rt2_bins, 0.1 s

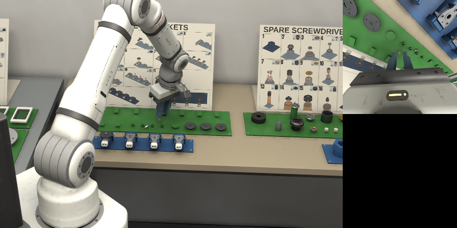R 595 216 50, 3 24 -97, -100 7 -1, 18. Base. Camera -545 -913 1024, 62 59 -52, 70 -71 2

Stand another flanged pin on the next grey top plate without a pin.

0 128 127 127 130 128 125 213 128 128 128
